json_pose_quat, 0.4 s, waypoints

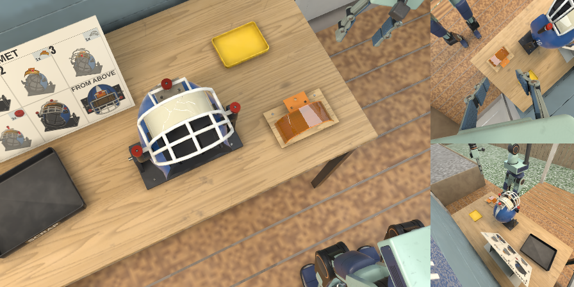R 514 70 1121, -4 20 -98, 32 93 18, 73. Base. Camera 104 519 1976, 30 -9 -95, -30 -96 0
{"arm": {"position": [0.514, 0.070, 1.121], "rotation": [0.034, -0.158, -0.982, -0.098], "gripper": 0.073}, "base": [0.000, 0.000, 0.000]}

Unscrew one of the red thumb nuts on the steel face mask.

{"arm": {"position": [0.511, 0.148, 1.089], "rotation": [0.007, 0.172, -0.984, -0.039], "gripper": 0.040}}
